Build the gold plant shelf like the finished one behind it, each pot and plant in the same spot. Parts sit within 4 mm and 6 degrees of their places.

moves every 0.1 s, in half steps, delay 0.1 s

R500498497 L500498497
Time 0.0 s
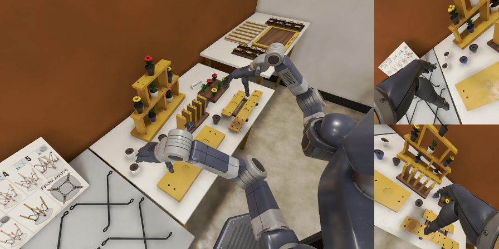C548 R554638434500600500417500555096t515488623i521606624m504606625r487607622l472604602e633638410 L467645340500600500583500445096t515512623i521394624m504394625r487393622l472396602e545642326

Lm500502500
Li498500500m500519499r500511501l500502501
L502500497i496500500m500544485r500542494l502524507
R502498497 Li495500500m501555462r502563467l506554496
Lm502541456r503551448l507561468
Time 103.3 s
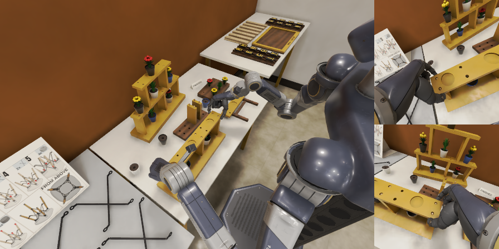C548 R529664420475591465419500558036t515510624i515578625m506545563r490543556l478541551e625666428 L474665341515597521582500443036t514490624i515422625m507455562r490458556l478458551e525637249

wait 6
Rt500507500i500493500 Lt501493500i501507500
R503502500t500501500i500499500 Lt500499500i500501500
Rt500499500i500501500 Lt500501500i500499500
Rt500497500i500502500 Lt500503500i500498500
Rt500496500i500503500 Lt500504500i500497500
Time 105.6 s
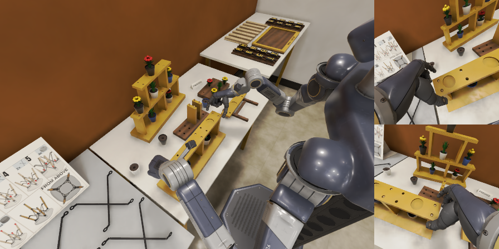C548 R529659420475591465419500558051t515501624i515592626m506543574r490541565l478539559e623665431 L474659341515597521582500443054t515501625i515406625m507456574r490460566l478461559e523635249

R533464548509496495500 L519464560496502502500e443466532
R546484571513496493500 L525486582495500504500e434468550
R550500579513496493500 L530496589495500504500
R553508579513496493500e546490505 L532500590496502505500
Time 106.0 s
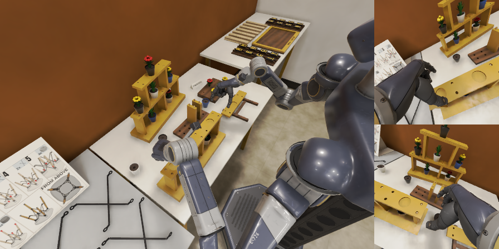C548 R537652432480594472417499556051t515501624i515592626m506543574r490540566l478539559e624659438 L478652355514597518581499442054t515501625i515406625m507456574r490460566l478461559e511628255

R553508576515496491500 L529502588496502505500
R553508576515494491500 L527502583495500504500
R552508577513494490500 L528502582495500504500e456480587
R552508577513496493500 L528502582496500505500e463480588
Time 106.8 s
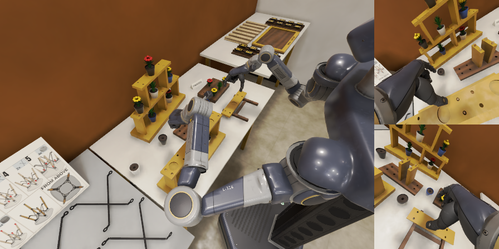C548 R558657465493599490414499550051t515501624i515592626m506543574r490540566l478539559e642655439 L489653390509599512581500441054t515501625i515406625m507456574r490460566l478461559e492621292

R543506563513496493500 L528502585495500504500
R532504547509498495500 L528502585496502505500
R521502531507498498500 L528500585496502505500
R512500517504498498500 L527500584496500505500e521484594
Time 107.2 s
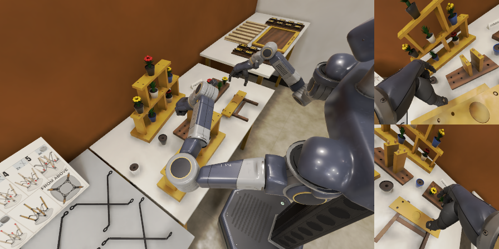C548 R568659480499600499412500548051t515501624i515592626m506543574r490540566l478539559e646653439 L495654412506600507580500440054t515501625i515406625m507456574r490460566l478461559e492617314

R506500505 L526502581498500503500e526482588
L524502577498500503500e531484582
R501498496 L524500571498500503500e534484577
L523500568498502503500
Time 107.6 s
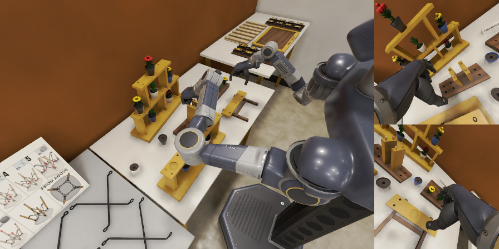C548 R569659482500600500412500547051t515501624i515592626m506543574r490540566l478539559e647652439 L501655430504600503580499440054t515501625i515406625m507456575r490460566l478461559e498614334

L521500564498502503500
L519500560498500503500
L519500555498500503500
L516506548
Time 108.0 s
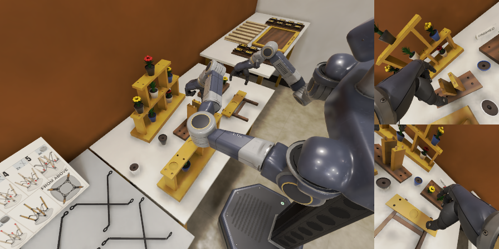C548 R569659482500600500412500547051t515501624i515592626m506543574r490540566l478539559e647652439 L505655444502600500580499440054t515501625i515406625m507456575r490460566l478461559e507611349

L512518534500500503500
L507526518
L502526507
L501520498
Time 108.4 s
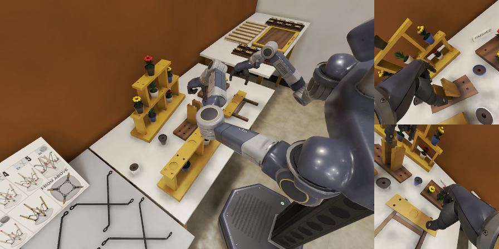C548 R569659482500600500412500547051t515501624i515592626m506543574r490540566l478539559e647652439 L507659452500600500580500440054t515501625i515406625m507456574r490460566l478461559e514612357

L501510496
hold
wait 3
R500498497
R498498496 L499496494
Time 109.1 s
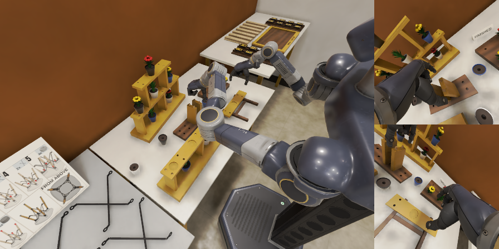C548 R569659482500600500412500547051t515501624i515592626m506543574r490540566l478539559e647652439 L507662452500600500580500440054t515501625i515406625m507456575r490460566l478461559e515613357

Le499492502
hold
R501498496
hold
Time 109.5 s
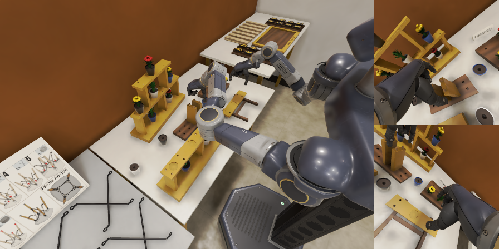C548 R569659482500600500412500547051t515501624i515592626m506543574r490540566l478539559e647652439 L507661451500600500580500440054t515501625i515406625m507456575r490460566l478461559e514612356

L501508496t500496500i500505500
L501524496
L501536496t500496500i500505500
L502540497t500496500i500505500
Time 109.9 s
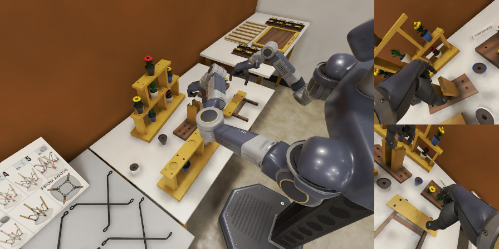C548 R569659482500600500412500547051t515501624i515592626m506543574r490540566l478539559e647653439 L507665451500600500580500440049t516497625i515411625m507456575r490460566l478461559e514613356

L502536497t500496500i500505500
L501524498t500496500i500505500
L501514498t500496500i500505500
Lt500496500i500505500
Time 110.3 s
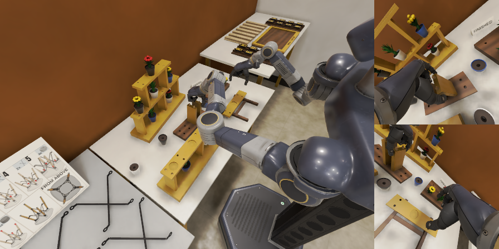C548 R569659482500600500412500547051t515501624i515592626m506543574r490540566l478539559e647653439 L507672451500600500580500439042t516493625i515417625m507456575r490460566l478461559e515617356

Lt500496500i500505500
Lt500496500i500505500
Lt500498500i500503500
Lt500491499i501509499m500500498r500500498l501500499
Lt500483499i501516498m500500497r500500497l501500497
Lt501481498i502518497m500500497
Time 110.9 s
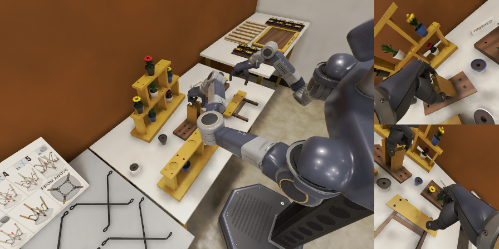C548 R569659482500600500412500547051t515501624i515592626m506543574r490540566l478539559e647653439 L507672451500600500580500440036t515490624i515421625m507456573r490460565l479461559e515618356

Lt501480498i502520497m500500497r500500497l501500497
Lt501480497m500500497r500500497
Lm500500497l501499498
Lm500500497r500500497l500500498
hold
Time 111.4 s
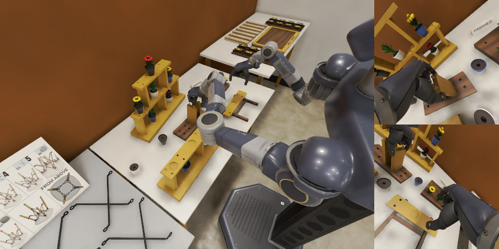C548 R569659482500600500412500547051t515501624i515592626m506543574r490540566l478539559e647653439 L507672451500600500580500440035t515489624i515421626m507456569r490460561l479461555e515618356

L500492497m500500497r500499497l500500498
L501478496
L501456496m500500497r500499498l500499498
L501434498e496466505
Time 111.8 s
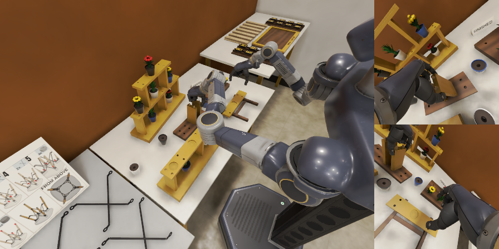C548 R569659482500600500412500547051t515501624i515592626m506543574r490540566l478539559e647653439 L507671451500600500580500440035t515489624i515421626m507456566r490459558l479460553e515617356

L501418498e497452508
L501402498m500499498r500499499l500499499
L502392494
L503390490
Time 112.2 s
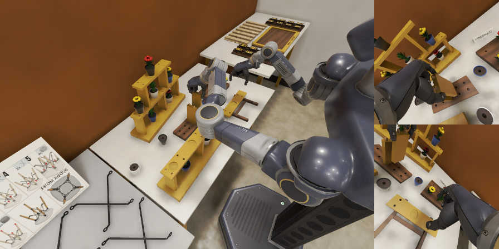C548 R569659482500600500412500547051t515501624i515592626m506543574r490540566l478539559e647652439 L507654451500600500580500440035t515489624i515421626m507456563r490459557l478459551e514608357

L503398477t502480498i501520496r499498499l500499500
L504416455e479462479
L504438442499498502500e470470464
L505462438
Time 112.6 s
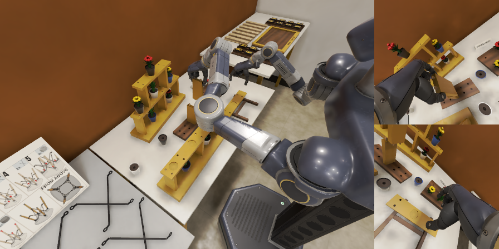C548 R569659482500600500412500547051t515501624i515592626m506543574r490540566l478539559e647653439 L508632446500600500580500440035t516489625i514422625m507455562r490457556l478458551e511599354

L506478436
L506490434498498499500
L507494432
L506496429
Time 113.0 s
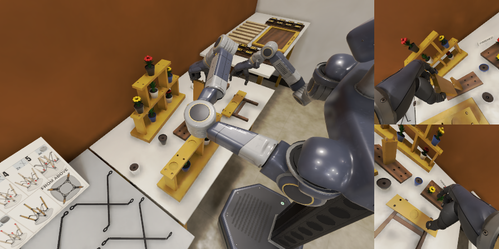C548 R569659482500600500412500547051t515501624i515592626m506543574r490540566l478539559e647653440 L509626433499600500580500441035t516489625i514422625m507455562r489457556l478458551e504597345

L506496426e469504448
L507496425500498500500e472502448
L508494420t500480497e475506448
L508494418498498499500e477504447
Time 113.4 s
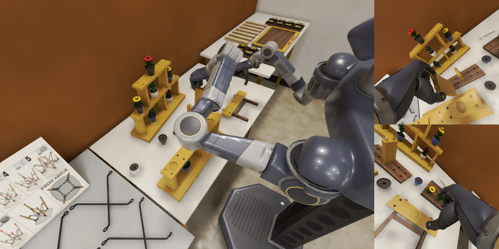C548 R569659482500600500412500547051t515501624i515592626m506543574r490540566l478539559e647652439 L510626417499600500581501441035t516489625i514422625m507455562r489457556l478458551e497598334

L507494422e478496443
L506494429e482476441
L505496444e489464449
L505496461500498500500e494470462
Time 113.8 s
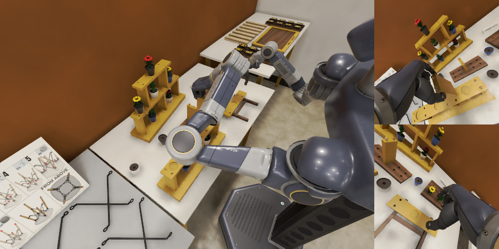C548 R569659482500600500412500547051t515501624i515592626m506543574r490540566l478539559e647652439 L511625401500600500581500442035t516489624i514422625m507455562r489457556l478458551e492597322

L503498477e497482478
L500498490e500490493
L501498496498500499500
hold
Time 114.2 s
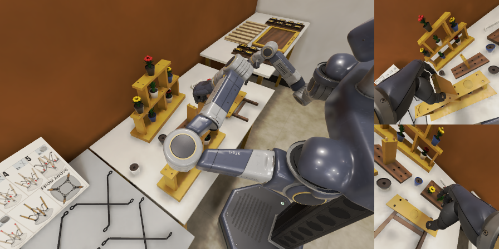C548 R569659482500600500412500547051t515501624i515592626m506543574r490540566l478539559e647652439 L512625395500600500582501443035t516489624i514422625m507455562r489457556l478458551e492592316

L501498498
L501504498500502500500
L503514500500504500500
L503524500498504499500t499480497i503520496
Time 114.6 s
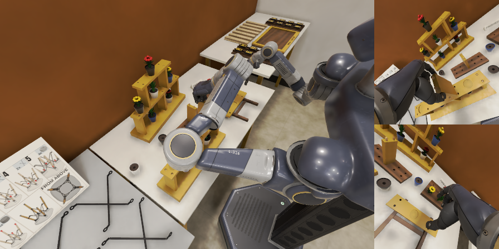C548 R569659482500600500412500547051t515501624i515592626m506543574r490540566l478539559e647652439 L512625396500600500582500442035t516489624i514422625m507455562r489457556l478458551e492592316

L501530498
L501532498
L501528496
L501520496
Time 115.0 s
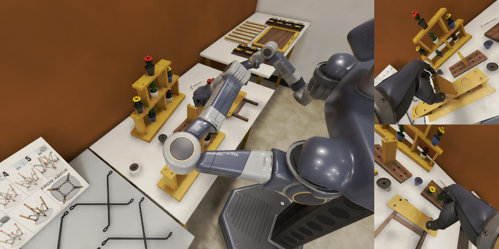C548 R569659482500600500412500547051t515501624i515592626m506543574r490540566l478539559e647652439 L512632396501600499581499441036t514489624i515422625m507455562r489457556l478458551e491596316

L502518497
L502518497t503480498i502520497
hold
hold
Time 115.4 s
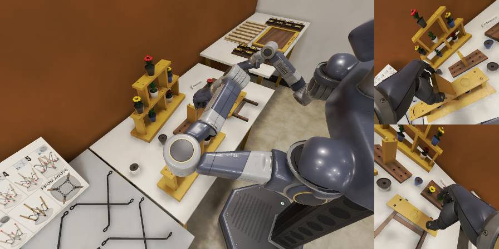C548 R569659481500600500412500547051t515501624i515592626m506543574r490540566l478539559e647652439 L512634396500600499581499441035t513489624i515422625m507455562r489457556l478458551e491598316

hold
L502502494
L502492494e500490497
L502478494e501480498
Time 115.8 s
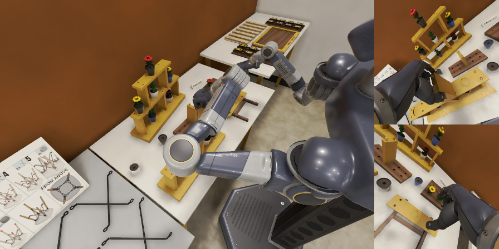C548 R569659482500600500412500547051t515501624i515592626m506543574r490540566l478539559e647652439 L512634396500600499581499441035t514488624i515421625m507455562r489457556l478458551e491598316

L501464496
L502464497
L501472498
hold
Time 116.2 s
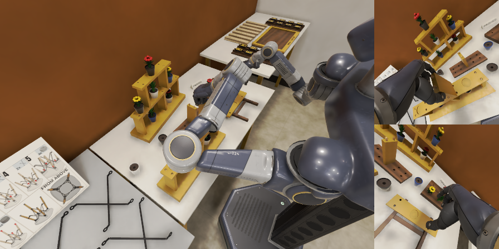C548 R569659481500600500412500547051t515501624i515592626m506543574r490540566l478539559e647652439 L513628396500600499581499441035t515489624i515422625m507455562r489457556l478458551e491594316

L500494497
L501498496
hold
hold
hold
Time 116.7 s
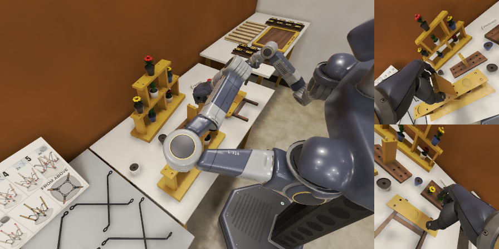C548 R569659482500600500412500547051t515501624i515592626m506543574r490540566l478539559e647652439 L512626396501600499581499441035t515489624i515422625m507455562r489457556l478458551e492593316

L501500498
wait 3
L498508496504498501500
L498518496508496503500
L499528494t503480497
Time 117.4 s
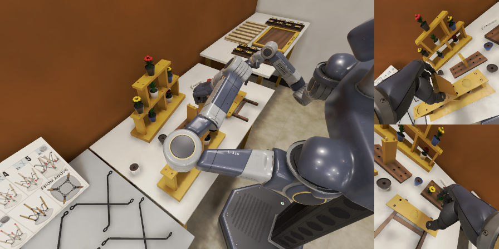C548 R569659482500600500412500547051t515501624i515592626m506543574r490540566l478539559e647652439 L512627396500600500581500441035t515489624i515422625m507455562r489457556l478458551e491594316

L501532496503498502500
L500530497
L500524497
L501520496
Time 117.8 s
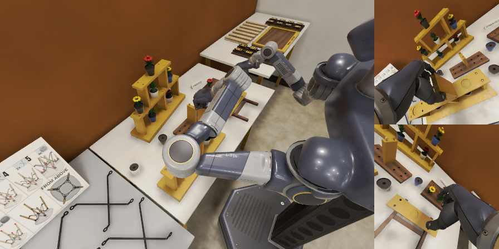C548 R569659481500600500412500547051t515501624i515592626m506543574r490540566l478539559e647652439 L512634396498600503582503443035t516489624i515422625m507455562r489457556l478458551e491598315

L501522496e500506497
Le500500497
R498498499
hold
